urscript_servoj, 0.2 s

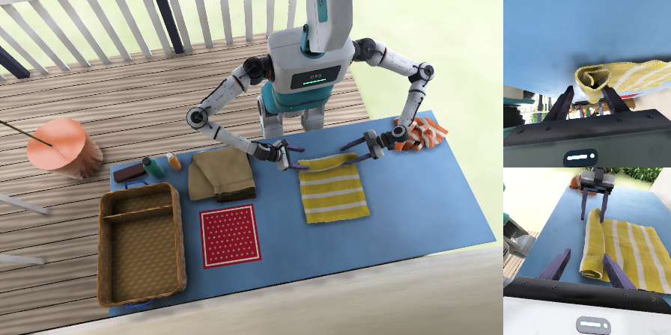R joints 73 64 -96 119 -63 34 -59, 376 -72 67, 4 80 -60, 100 -5 0, 81. L joints 48 65 -69 105 123 -53 -78, 393 136 32, -4 -80 -59, 100 -5 0, 67. Torso joints 329. Base. Camera 850 -400 1296, -37 6 -93, 22 98 -3
servoj([1.2676, 1.1232, -1.6812, 2.0785, -1.0915, 0.5901, -1.0251]) # right
rq_move(94) # right
servoj([0.8405, 1.1280, -1.2120, 1.8259, 2.1412, -0.9318, -1.3675]) # left
rq_move(121) # left
set_torso([0.329])
set_base([0.000, 0.000, 0.0000])

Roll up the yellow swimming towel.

servoj([1.2128, 1.1248, -1.6257, 2.0075, -0.9745, 0.6214, -1.1679]) # right
rq_move(81) # right
servoj([0.8409, 1.1322, -1.2284, 1.7736, 2.2276, -0.9453, -1.4636]) # left
rq_move(82) # left
set_base([0.000, 0.000, -0.0003])
